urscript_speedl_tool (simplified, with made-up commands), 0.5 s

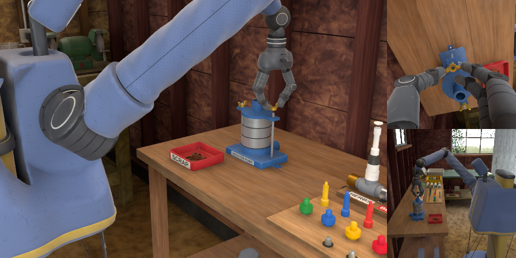R 251 380 1373, 0 100 0, -96 0 -26, 24, tips 0 -24 176, 15 28 178, -15 17 176. Base. Camera 594, -1 32 95, 100 2 0

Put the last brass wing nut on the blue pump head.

speedl(in_tool([0.001, 0.000, 0.036, 0.00, 0.00, 0.00]), a=5)
rq_move(239)
set_thumb([0.000, 0.000, 0.000])
set_index([0.000, 0.000, 0.000])
set_middle([0.000, 0.000, 0.000])
set_base([0.000, 0.000, 0.000])
